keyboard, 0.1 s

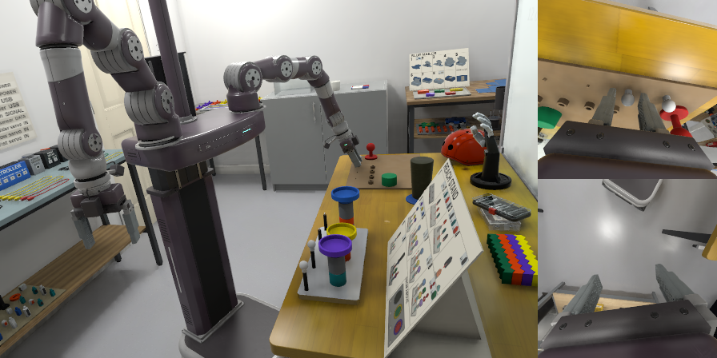R -405 382 714, 0 100 -1, 100 0 1, 94. L 323 593 1558, 38 92 -12, 31 -1 95, 40. Base. Camera 1364, -5 37 93, 99 13 0

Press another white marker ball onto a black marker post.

-
